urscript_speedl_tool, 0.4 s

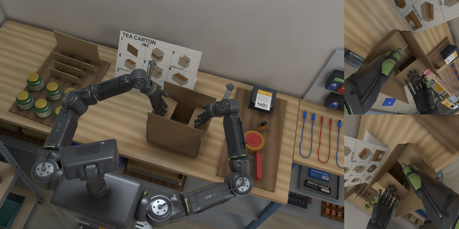R 165 1303 831, -90 27 35, 31 95 5, 28, tips 55 104 75, 27 143 97, 3 150 105, -17 145 97, -39 121 88. L 107 1305 847, 92 29 -28, 22 -94 -24, 29, tips 55 -104 74, 27 -144 96, 5 -152 104, -18 -145 97, -40 -122 85. Base. Camera 1582, 6 85 52, 100 -7 0

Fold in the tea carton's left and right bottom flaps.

speedl(in_tool([0.015, 0.118, 0.028, -0.73, -0.07, 0.16]), a=5) # right
rq_move(181) # right
set_thumb([0.000, 0.000, 0.000]) # right
set_index([0.000, 0.000, 0.000]) # right
set_middle([-0.002, 0.001, 0.001]) # right
set_ring([0.000, 0.000, 0.000]) # right
set_little([0.000, 0.000, 0.000]) # right
speedl(in_tool([0.017, -0.119, 0.025, 0.71, -0.09, -0.17]), a=5) # left
rq_move(182) # left
set_thumb([0.000, 0.000, 0.000]) # left
set_index([0.000, 0.000, 0.000]) # left
set_middle([-0.003, 0.005, 0.000]) # left
set_ring([0.000, 0.000, 0.000]) # left
set_little([0.000, 0.000, 0.000]) # left
set_base([0.000, 0.000, 0.000])
